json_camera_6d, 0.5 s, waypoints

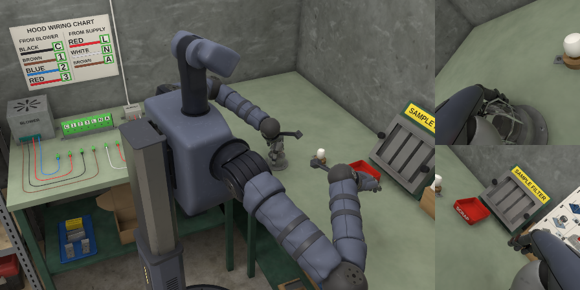R 432 163 1293, 17 73 67, 72 -55 41, 96, tips 15 -12 123, 21 106 124, 4 106 125, -13 107 122, -28 104 102. L 240 41 1683, 3 82 58, -29 56 -78, 88, tips 14 4 123, 21 -99 126, 4 -99 126, -12 -94 122, -27 -92 108. Base. Camera 1911, -3 -82 -57
{"right": {"position": [0.432, 0.163, 1.293], "rotation": [-0.669, -0.409, 0.621, 0.723, -0.554, 0.414], "gripper": 0.096, "thumb": [0.015, -0.012, 0.123], "index": [0.021, 0.106, 0.124], "middle": [0.004, 0.106, 0.125], "ring": [-0.013, 0.107, 0.122], "little": [-0.028, 0.104, 0.102]}, "left": {"position": [0.240, 0.041, 1.683], "rotation": [0.955, 0.145, -0.258, -0.294, 0.558, -0.776], "gripper": 0.088, "thumb": [0.014, 0.004, 0.123], "index": [0.021, -0.099, 0.126], "middle": [0.004, -0.099, 0.126], "ring": [-0.012, -0.094, 0.122], "little": [-0.027, -0.092, 0.108]}, "base": [0.000, 0.000, 0.000]}

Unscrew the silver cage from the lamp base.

{"right": {"position": [0.431, 0.162, 1.293], "rotation": [-0.667, -0.411, 0.621, 0.724, -0.555, 0.410], "gripper": 0.096, "thumb": [0.015, -0.012, 0.123], "index": [0.021, 0.106, 0.124], "middle": [0.004, 0.106, 0.125], "ring": [-0.013, 0.107, 0.122], "little": [-0.028, 0.104, 0.102]}, "left": {"position": [0.238, 0.040, 1.684], "rotation": [0.367, 0.523, -0.769, -0.930, 0.229, -0.287], "gripper": 0.084, "thumb": [0.015, 0.003, 0.125], "index": [0.021, -0.097, 0.126], "middle": [0.004, -0.096, 0.125], "ring": [-0.012, -0.097, 0.122], "little": [-0.027, -0.097, 0.106]}, "base": [0.000, 0.000, -0.001]}
